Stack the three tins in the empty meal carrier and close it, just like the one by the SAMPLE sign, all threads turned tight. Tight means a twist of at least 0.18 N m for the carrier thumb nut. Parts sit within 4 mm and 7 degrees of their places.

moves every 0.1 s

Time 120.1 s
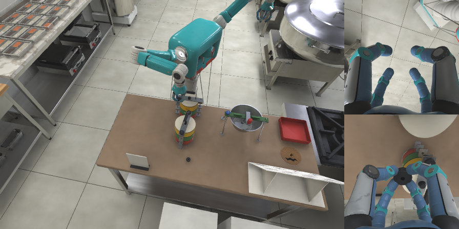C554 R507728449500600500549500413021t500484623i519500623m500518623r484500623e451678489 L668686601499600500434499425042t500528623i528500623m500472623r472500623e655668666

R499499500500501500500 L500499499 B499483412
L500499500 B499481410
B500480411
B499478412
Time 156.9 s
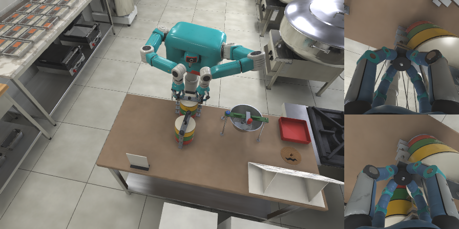C554 R510749474500600500583499444024t500483623i520500624m500521624r482500624e460704526 L550749467500600500444500417024t500519623i519500623m500481624r481500623e620676474

R501499502500539500500t500503497i492500495m500492496r508500495 L500499501500539500500t500498499i497500499m500505498r504500499
R501499501500553500500t500506496i487500493m500487494r512500493 L501499501500553499500t500494497i491500496m500511495r508500496e501507497
R500498501500554500500i489500495m500489495r511500495e501495500 L501499501500554499500t500493496i490500495m500512494r510500495
R500498501500539500500t500502500i496500499m500496499r504500499 L500499501499539500500t500497499i496500498m500504498r504500498
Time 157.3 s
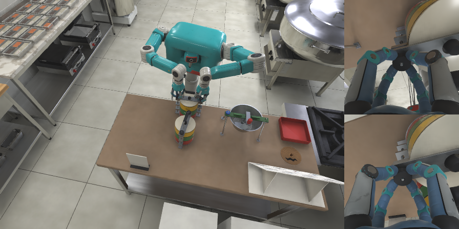C554 R510750474500600500524500403023t500483622i519500623m500519623r483500622e460703526 L550749467500600500403500476022t500518623i518500623m500482623r482500623e620679473

R500498501500518500500t500499501i501500501m500502501r499500501 L500499501500518500500t500501501i501500501m500498501r499500501
R500498501500488500500t500497501i502500501m500503501r497500501 L500498501500488500500t500503501i503500501m500497501r497500501
R500498500500461500500t500496500i504500500m500504500r496500500 L500499501500461500500t500504500i504500500m500496500r496500500
R500499501500448500500t500495500i504500500m500505500r495500500 L501499501500448501500t500505500i505500500m500495500r495500500e498491504
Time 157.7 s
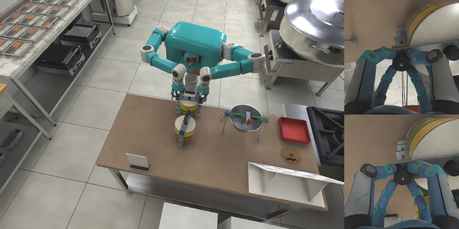C554 R510749474500600500551500414029t500480623i522500624m500523623r480500623e460703526 L550749467500600500414500449029t500521624i521500623m500479624r479500623e620679473

R500499501500446500500t500502500i496500499m500496500r503500500 L501499501500446501500t500498500i497500500m500503500r503500500
R500498501500461500500i494500500r505500500 L500498501500461501500t500495498i495500498m500506498r505500498
R501499501500482500500 L500498501500482500500t500497500i498500500m500503500r502500500
R501499501500512500500t500501500i498500499m500497499r502500499 L501499501500512500500t500498499i498500499m500503499r502500499
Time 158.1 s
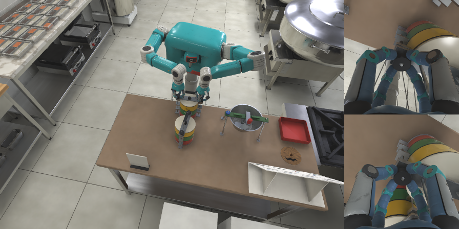C554 R510749474500600500583500444025t500482623i519500624m500521624r482500624e460704526 L550749467500600500444500417025t500519623i519500623m500481624r481500623e620676474

R500499501500539500500t500503498i493500496m500493496r507500496e499496501 L500499501500539499500t500496499i494500498m500507497r506500498
R500499501500552500500t500506497i488500494m500488494r512500494 L500499501500552499500t500493497i490500496m500511495r510500496
R500499501500554500500t500507496i486500493m500486493r514500493 L500498501500554500500t500494498i492500497m500508497r508500497
R500498501500539500500t500504498i490500495m500490495r510500495 L500498501499539500500t500498499i497500499m500503499r502500499e502503499
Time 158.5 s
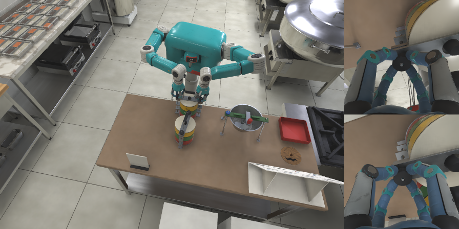C554 R510750474500600500524500403022t500484622i518500623m500519623r483500622e460703526 L550749467500600500403500476023t500518623i518500623m500482623r482500623e621680473

R500498501500518500500t500498500i498500498m500497499r501500499 L500498501499518500500t500502500i501500500m500499500r498500500
R500498501499488500500t500493501i504500500m500504500r494500500 L500498501500488500500t500503500i503500500m500497500r497500500
R500498501499461500500t500493501i505500500m500505500r493500500 L500499501501461501500t500504500i504500500m500496500r496500500
R500498501500447500500t500494501i505500501m500505501r492500501 L500499501500447501500t500504500i504500500m500496500r496500500
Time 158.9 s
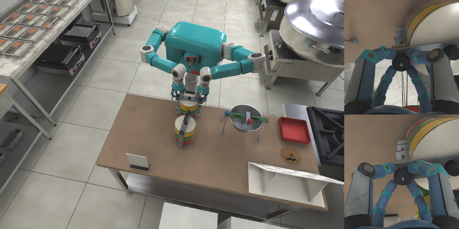C554 R510750474500600500551500414032t500477623i522500623m500522623r478500622e460704526 L550749467500600500414500449029t500522623i521500623m500479623r479500623e620679473

R500498501500445501500t500502501i499500501m500499501r501500501e501499500 L501498501500445500500t500498500i498500500m500503500r502500500e497490504
R501499501500461501500t500504500i496500500m500496500 L501498501500461500500t500495500i496500500m500505500r504500500
R501499501500483500500t500505500i494500500m500495500r505500500 L500499501500483500500
R501499501500512500500t500506500i494500500m500494500r506500500 L500499501500513500500t500495500i495500500m500505499r504500500
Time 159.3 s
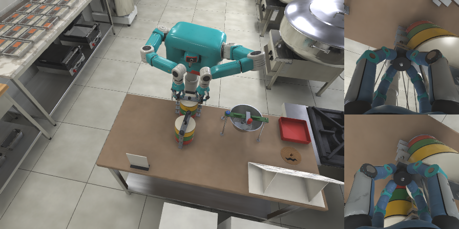C554 R510750474500600500583500444027t500481623i520500623m500521623r480500623e460704526 L550749467500600500444500417024t500519623i519500623m500481624r481500623e620676474

R500498501500539500500t500501499i498500499m500498499r502500499 L500499501500539500500t500499500i499500500m500502499r501500500
R500498501500553500500t500503498i494500497m500493497r506500497 L501499501500552500500t500496498i494500497m500508497r505500498
R500499501500554500500t500504498i492500496m500491496r508500496e500497501 L501499501499554499500t500495497i492500496m500510496r507500497e502506498
R500499501500539500500t500502500i496500499m500496499r503500499 L500499501499539499500t500498499i497500499m500504499r503500499
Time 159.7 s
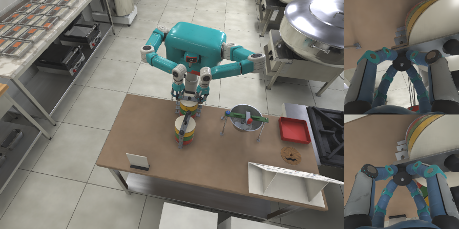C554 R511750474500600500524500403023t500483622i519500623m500519623r482500623e460703526 L550749467500600500403500476022t500518623i518500623m500482623r482500623e621679473

R499498501500518500500t500499501i501500501m500501501r499500501 L500499501500517500500t500501501i501500501m500499501r499500501
R499498500500488500500t500497501i502500501m500503501r497500501 L500499501500488500500t500502501i503500501m500497501r497500501
R500499500500461500500t500496500i504500500m500504500r496500500 L500499501500461500500t500503500i504500500m500496500r496500500
R500499501500448500500t500495500i504500500m500505500r494500500 L500499501500448501500t500504500i505500500m500495500r495500500e498492503
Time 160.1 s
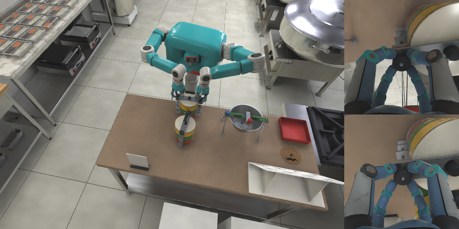C554 R510750474500600500552500414030t500480623i522500624m500523624r479500623e460703526 L550749467500600500415500448028t500521624i521500623m500479624r479500623e620679473

R500498501500446500500t500501500i497500499m500496499r503500500 L501498501500446501500t500498499i497500499m500503499r504500499
R501498502500461500500t500504499i494500498m500494498r505500499 L501498501500462501500t500495499i495500499m500507498r505500499
R501499502500482500500t500502500i497500499m500497499r502500500 L500499501500483500500t500497499i498500500m500504499r502500500
R500499501500512500500t500501500i498500500m500498500r501500500 L500499501500512500500t500499500i499500500m500502499r501500500
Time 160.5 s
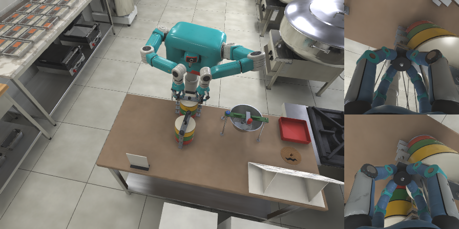C554 R510750474500600500583500444026t500481623i519500623m500521623r480500623e460704526 L550749467500600500443500418024t500519623i519500623m500481623r480500623e620677474

R500499501500539500500t500503499i494500498m500493498r506500498e500496501 L500498501500539500500t500496499i495500498m500506498r506500498e501505498
R500499501500553500500t500507497i489500495m500488495r511500495 L500498501500552499500t500492497i489500495m500512495r511500495
R500499500499554500500t500508496i487500493m500485493r514500493 L500499500499554499500t500493497i490500496m500510496r509500496
R500498500499539500500t500505497i490500495m500489495r510500495 L500499500500539500500t500498499i497500499m500503499r503500499
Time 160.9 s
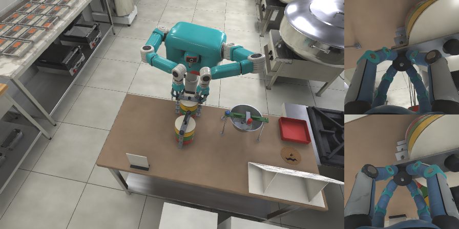C554 R511750474500600500524500403023t500483622i518500622m500520623r482500622e460703526 L550749467500600500403500476022t500518623i518500623m500482623r482500623e620680473

R500498501500517500500t500498499i498500498m500497498r501500498 L500498501500517500500t500502500i502500500m500498500r498500500
R499498500500488500500t500493501i505500500m500503500r495500500 L500498501500488500500t500503500i503500500m500497500r497500500e499495502
R499498500500461500500t500493502i506500501m500505501r494500501 L500499501500461500500t500504500i504500500m500496500r496500500
R500498501500448500500i505500501m500505501r494500502 L500499501500448501500t500505500i505500500m500496500r495500500
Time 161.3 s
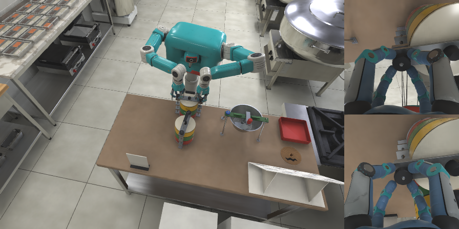C554 R510750474500600500552500414032t500477623i523500623m500523623r478500623e460704526 L550749467500600500414500448029t500522623i521500623m500479623r479500623e620679473

R501499502500446500500t500501501i499500501m500499501r500500501e501499499 L501499501500446501500t500497500i498500500m500503500r502500500
R501499501500462500500t500506500i496500500m500495500r504500500 L501498501500461500500t500495500i496500500m500505500r504500500
R501498501500482500500i495500500m500494500r506500500 L500498501500482500500
R501498501500512500500t500506500i494500500m500493500r505500500 L500498501500512500500t500495500i496500500m500504500r504500500e500499500
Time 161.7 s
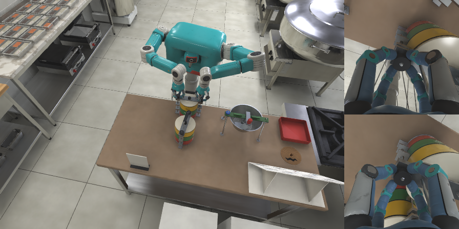C554 R510750474500600500583500444026t500482623i520500623m500521624r481500623e460703526 L550749467500600500444500417024t500519623i519500623m500481624r481500623e620677474

R500499501500539500500i495500500m500499499r505500500 L501499501500539500500t500498500i499500500m500503499r501500500
R500499501500553500500t500504498i495500498m500493497r505500498 L500499501500553500500t500495497i494500497m500509496r506500497
R500499501500554500500t500507496i490500495m500488494r510500495 L500499501499554499500t500492496i489500495m500513494r511500495
R500499501500537500500t500509495i486500493m500483492r513500493 L500499501499537499500t500490495i487500494m500515493r513500494
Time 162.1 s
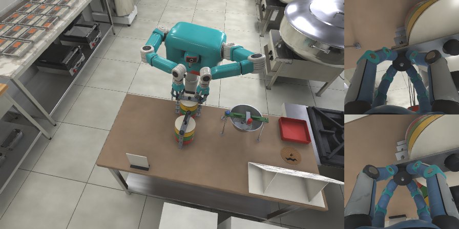C554 R511750474500600500524500403023t500483623i519500623m500520624r483500623e460703526 L550749467500600500403500476022t500518623i518500622m500482623r482500622e621680473

Rm500485493r512500494 L500498501500515500500i488500495
R500498500499503500500t500508496 Li489500495r511500495
hold
hold
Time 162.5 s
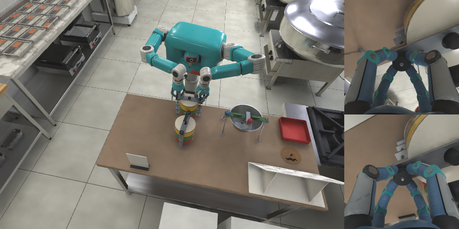C554 R511750474500600500518500402022t500483623i519500623m500519623r483500623e460704526 L550749467500600500402500482021t500517623i518500622m500482623r482500622e621681473

hold
hold
hold
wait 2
R500498501500502500500t500505498i492500497m500491497r507500497 L500498501500503500500t500495497i493500497m500509496r507500497
